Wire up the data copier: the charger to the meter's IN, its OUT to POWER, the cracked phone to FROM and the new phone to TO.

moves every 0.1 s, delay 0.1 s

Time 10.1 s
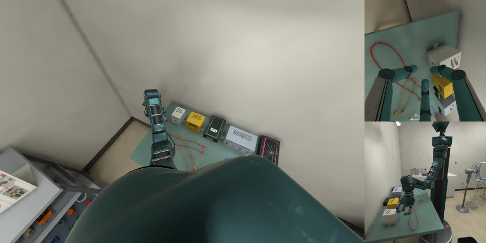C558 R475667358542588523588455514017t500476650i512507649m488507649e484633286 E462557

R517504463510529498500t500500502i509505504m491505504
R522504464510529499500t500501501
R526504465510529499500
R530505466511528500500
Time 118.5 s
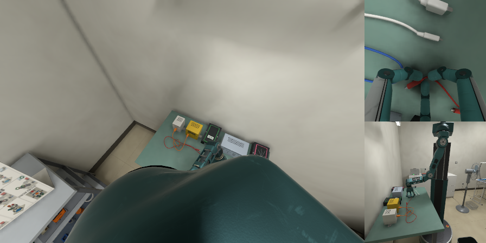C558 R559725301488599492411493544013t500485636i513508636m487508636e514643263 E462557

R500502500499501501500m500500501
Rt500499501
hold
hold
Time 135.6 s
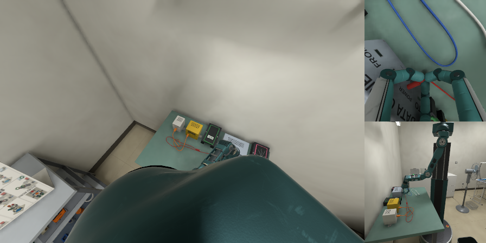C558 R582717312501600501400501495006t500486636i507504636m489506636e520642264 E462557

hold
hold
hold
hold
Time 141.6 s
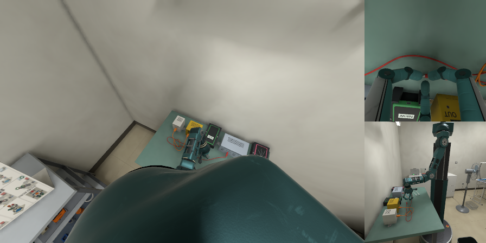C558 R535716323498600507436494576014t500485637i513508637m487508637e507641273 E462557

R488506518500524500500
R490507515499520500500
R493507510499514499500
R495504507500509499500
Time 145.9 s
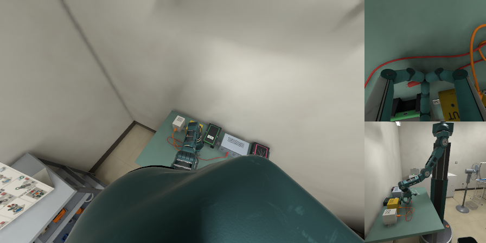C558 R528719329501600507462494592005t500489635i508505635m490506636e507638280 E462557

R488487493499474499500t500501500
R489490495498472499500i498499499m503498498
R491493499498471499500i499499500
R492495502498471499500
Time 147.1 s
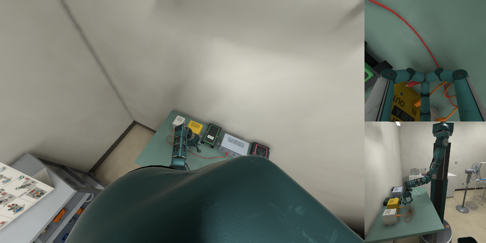C558 R521716335500600501400500498004t500489636i508505636m490506637e500643270 E462557

R502504508500490500500
R501502504
hold
hold
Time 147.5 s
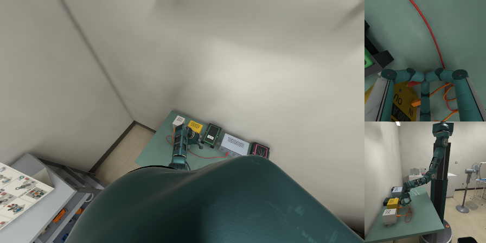C558 R521717337500600500401500489004t500489636i508505636m490506637e500642271 E462557

hold
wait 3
R500499501501500499500
R500499502
R500500503503501498500
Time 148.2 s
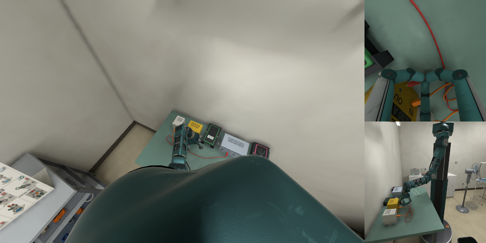C558 R521716338501600501401501489004t500489636i508505636m490506637e500643271 E462557

R501500504504502498500
R501500504504502498500
R501499505
R502500505501500499500
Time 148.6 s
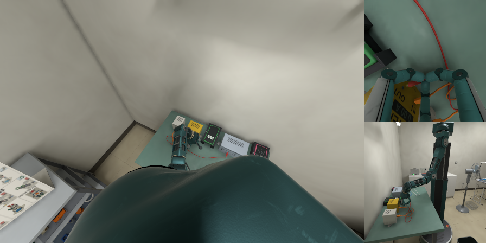C558 R522716339503600506400504491004t500489636i508505636m490506637e499643271 E462557

R503500506
R503500505
hold
R501499502
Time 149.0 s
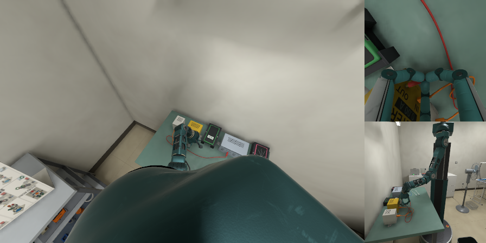C558 R523717341504600506400504491004t500489636i508505636m490506637e500642273 E462557

hold
hold
hold
R501499504t500504498i494497496m507496495
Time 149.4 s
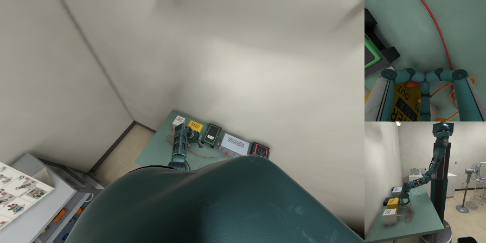C558 R523716341504600506400504491004t500489636i508505636m490505637e500642273 E462557

R502499506t500509494i488493490m513492489
R503498508t500514489i482490483m519489482
R504497511
R505497513i482490484
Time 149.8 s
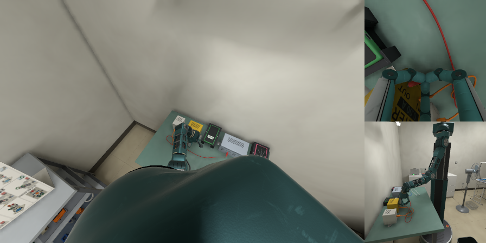C557 R524716343504600506400504491001t500491634i507504635m492505635e500641275 E462557

R506497515t500511492i485491487m516491486
R506497516t500508495i488493491m513493490
R505497514t500506497i491495494m510494493
R505496514t500504498i494496496m507496495
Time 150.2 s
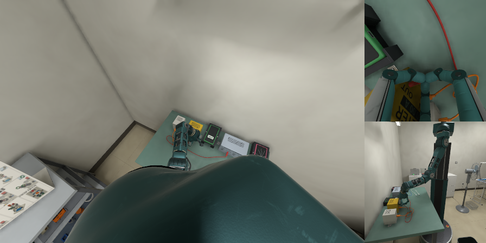C557 R524716344504600505400504491001t500491635i507504636m492505636e501640278 E462557

Rt500502500i496498498m504497498
hold
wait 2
R504497512
R503498510
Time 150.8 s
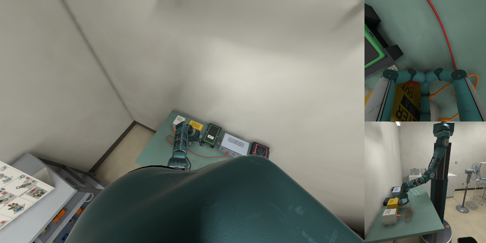C557 R524716345504600505400504491002t500491636i508504637m491505637e501640278 E462557

R502499506
R500500502
R499501500t500503498m506497496
R499501498
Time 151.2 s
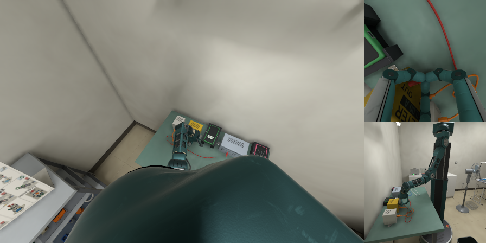C558 R524716343504600507400505491002t500491636i507504637m491505637e500641274 E462557

hold
hold
R499501499
hold
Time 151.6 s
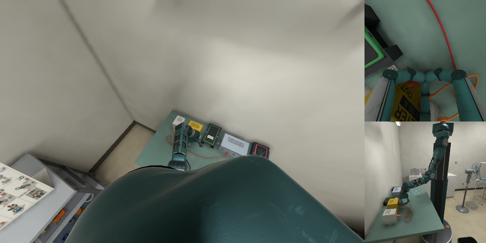C558 R523716343504600507400504491002t500491636i507504636m491505637e500641274 E462557

hold
Rt500502498i497498497m505497496
Rt500498500i501501499m500500498
Rt500494501i506503500m496503499
Rt500493501i508504501m494503500
Rt500493501i507504501m494503500
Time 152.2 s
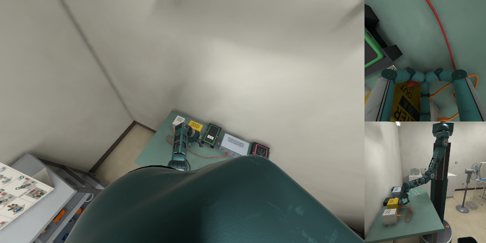C558 R523716342504600506400504491008t500487636i510506636m489506636e500641274 E462557

Rt500497500
Rm499501500
hold
R500498500
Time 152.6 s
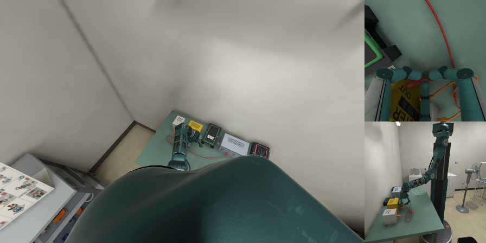C558 R523716342504600506400504491018t500483637i515509637m485509636e500641274 E462557

R500496499
R499491498
R499485498
R501479495t500495500i504502500m496502500
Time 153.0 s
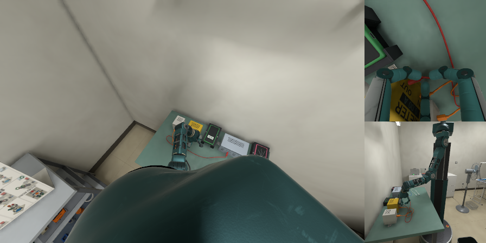C558 R523713342504600507400504491018t500483637i515509637m485509636e500642272 E462557

R505475491499502500500
R514471488499503500500
R523469486499505501500
R532469484499506501500
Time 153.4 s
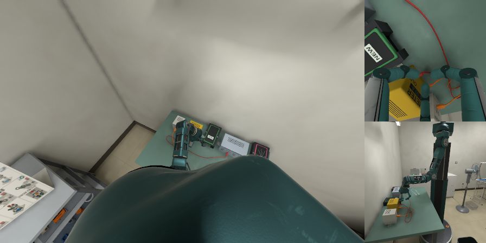C558 R528701337504600506400504495027t500478637i519511637m481511636e501644268 E462557

R539470486498507501500
R544473488498507501500
R546475490498508501500
R548476491498508501500
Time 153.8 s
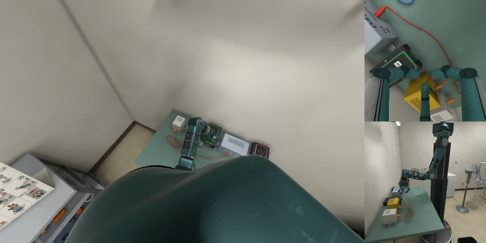C558 R546689332502600503400502506027t500478637i519511637m481511636e507643269 E462557

R548478492498507500500
R550480493499507500500
R550483494499507500500
R549486497499507501500
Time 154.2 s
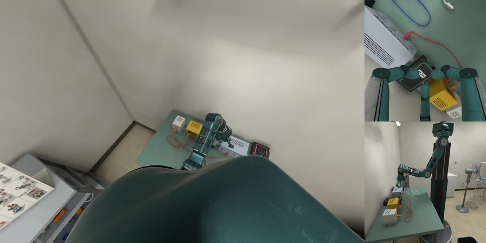C558 R567681329501600501401501516027t500478637i519511637m481511636e518638275 E462557

R544490500499506501500
R535494502499504500500
R523497502499503499500
R512498501
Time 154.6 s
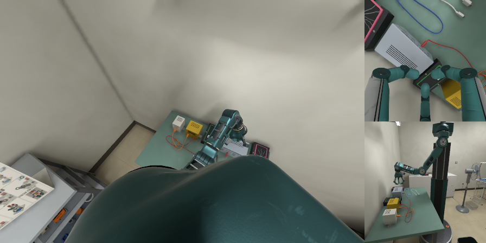C558 R582678329500600500403500523027t500478637i519511637m481511636e527632281 E462557

hold
R500500500
hold
hold
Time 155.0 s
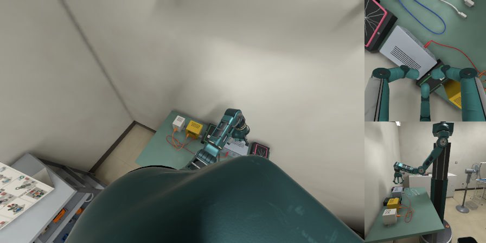C558 R583678330500600499403501524027t500478637i519511637m481511636e528632281 E462557

hold
B500500499
B501500493
B503500481
B505500467
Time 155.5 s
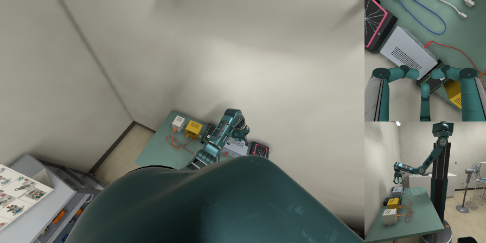C558 R583678330501600500403501523027t500478637i519511637m481511636e528632282 E462557

R501500500 B506500454
B508500443
B509499434
R501500499 B510499428
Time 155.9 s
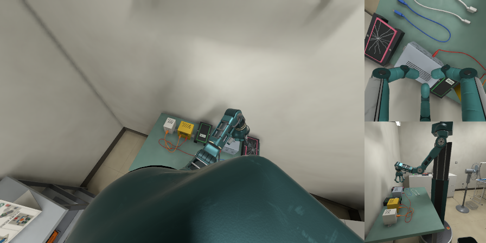C558 R583678330501600499403501523028t500478637i519511637m481511636e528632281 E462557

B511499424
B512499423
B511499424
B510499427
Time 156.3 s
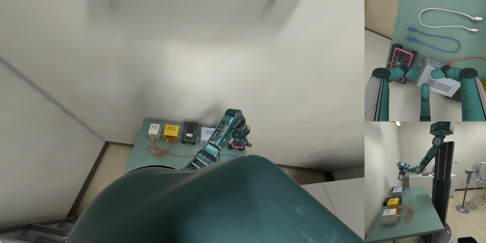C558 R584678329501600500403501523028t500478637i519511637m481511636e528632281 E462557

B509499434
B508499442
B507500453
R499500500 B505500465
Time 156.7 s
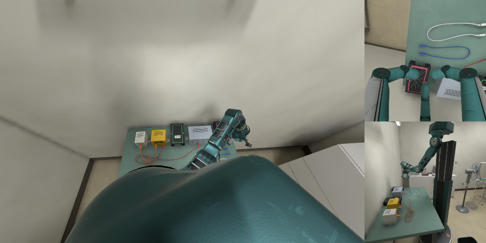C558 R583678329500600500403500523028t500478637i519511637m481511636e528632281 E462557

B503500479
R498500501 B501500491
hold
hold
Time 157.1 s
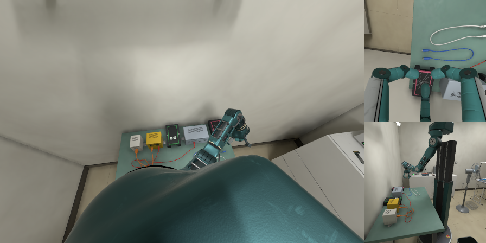C558 R583678330500600499403501523028t500478637i519511637m481511636e528632281 E462557

hold
R500502500
R500508500e500508500
R500516500e500517500
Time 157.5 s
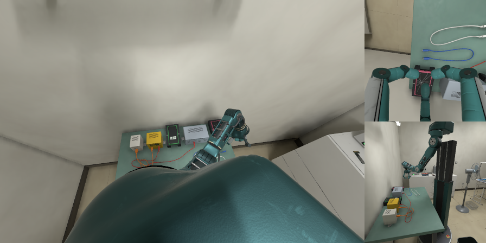C558 R583678330501600500403501523028t500478637i519511637m481511636e528632281 E462557

R500522500e500523500
R500526500e500523500
R500526500e499522499
R499523500e500521499
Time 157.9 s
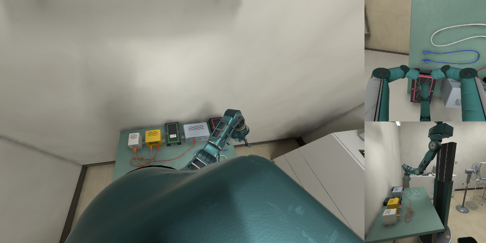C558 R583679330500600499403501523028t500478637i519511637m481511636e527632281 E462557

R500520500e500521500
R500521500e500521500
R500521500e500521500
R500521500e500521500
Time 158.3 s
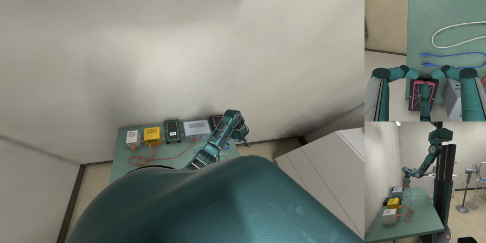C558 R583680330501600499403501524028t500478637i519511637m481511636e527632281 E462557

R500520500e500521500
R500517500e500521500
R500511500e501518501
hold
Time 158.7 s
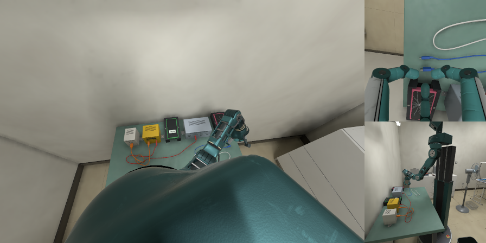C558 R583678330501600500403501523028t500478637i519511637m481511636e528632281 E462557

hold
hold
hold
hold
Rt500501500
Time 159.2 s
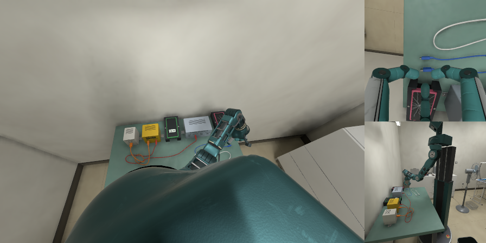C558 R583678330501600500403501523027t500478637i519511637m481511636e528632281 E462557

R499500500500499500500
hold
R499499500500499500500
R500498500500499500500
hold
